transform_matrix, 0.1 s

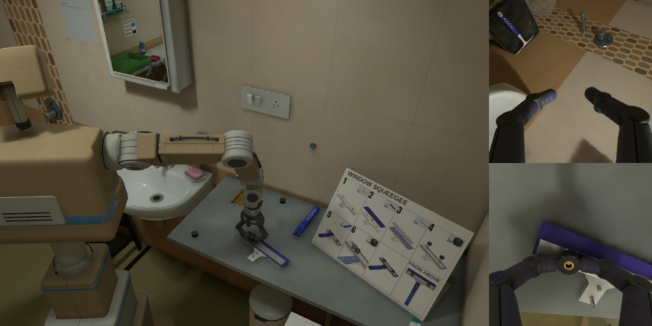R 113 -626 20, 0 0 -100, -46 -89 0, 19, tips 0 -20 130, 0 16 130. L 452 286 271, 86 9 -51, 42 46 78, 35, tips 0 26 146, 0 -25 146. Base. Camera -891 -566 1076, 82 -3 -57, -4 -100 -1
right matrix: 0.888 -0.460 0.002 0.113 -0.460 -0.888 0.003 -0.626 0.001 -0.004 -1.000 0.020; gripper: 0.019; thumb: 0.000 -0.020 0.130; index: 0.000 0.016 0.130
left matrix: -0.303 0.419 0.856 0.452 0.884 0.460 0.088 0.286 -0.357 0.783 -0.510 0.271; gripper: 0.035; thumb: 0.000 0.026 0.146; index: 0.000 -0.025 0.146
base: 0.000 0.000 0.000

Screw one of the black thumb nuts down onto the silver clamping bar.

right matrix: 0.833 -0.554 0.001 0.113 -0.554 -0.833 0.004 -0.625 -0.001 -0.004 -1.000 0.020; gripper: 0.004; thumb: 0.000 -0.001 0.118; index: 0.000 -0.010 0.111
left matrix: -0.303 0.419 0.856 0.452 0.884 0.459 0.088 0.286 -0.356 0.783 -0.510 0.271; index: 0.000 -0.026 0.146
